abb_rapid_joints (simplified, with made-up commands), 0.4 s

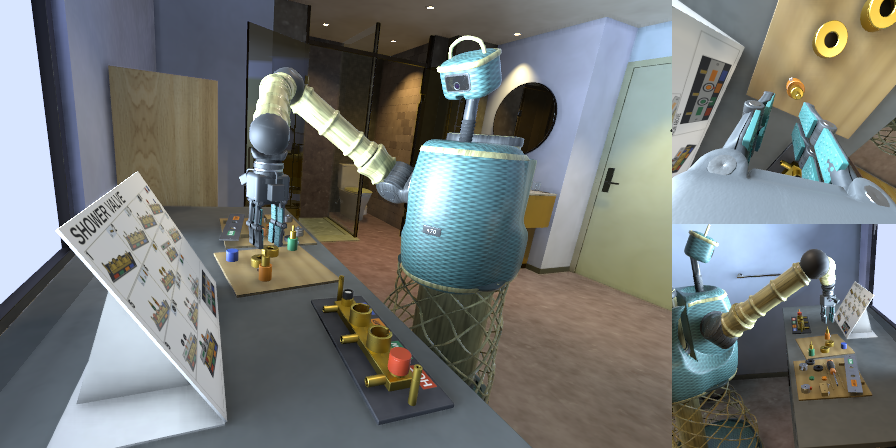R joints 135 35 45 105 -57 -68 -30, 724 -173 125, 0 1 -100, -98 20 0, 35. Torso joints 499. Base. Camera 1194 411 364, -75 -61 -25, -65 76 9
MoveAbsJ [135.0,34.7,44.6,104.7,-57.1,-68.4,-29.5], v10, fine, tool0;
g_MoveTo 35.4;
Set_torso [499.0];
Set_base [0.0,0.0,0.0];

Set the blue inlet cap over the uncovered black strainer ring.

MoveAbsJ [138.4,45.6,40.3,106.7,-61.3,-72.0,-39.2], v300, fine, tool0;
g_MoveTo 43.4;
